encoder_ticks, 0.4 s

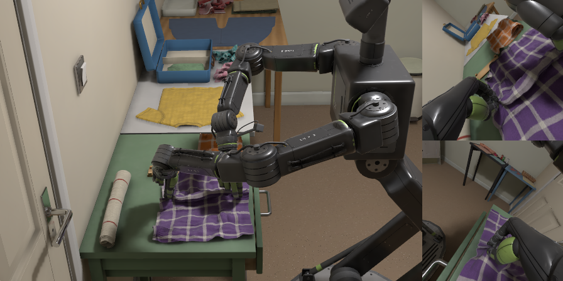R joints 86 18 -107 93 109 -38 -27, 392 72 826, -13 1 -99, -2 100 1, 0, tips 11 36 124, 18 50 125, 5 51 124, -10 40 59, -21 40 53. L joints 79 22 -94 54 120 -53 -72, 607 76 825, 14 -1 -99, -4 100 -1, 0, tips 18 -45 122, 23 -58 125, 7 -45 124, -10 -40 59, -21 -41 53. Torso joints 384. Base. Camera 398 1498 1828, 4 -87 -50, -100 -3 -3
3022,2252,825,3104,3287,1614,1742,0,11,36,124,18,50,125,5,51,124,-10,40,59,-21,40,53,2951,2300,978,2666,3408,1445,1230,0,18,-45,122,23,-58,125,7,-45,124,-10,-40,59,-21,-41,53,384,0,0,2048

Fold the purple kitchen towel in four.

3049,2254,823,3114,3308,1610,1746,0,18,59,115,20,35,119,5,42,119,-11,42,57,-21,42,51,2968,2308,981,2684,3404,1433,1250,0,16,-50,120,23,-57,123,5,-41,122,-11,-42,56,-21,-42,51,383,0,0,2048
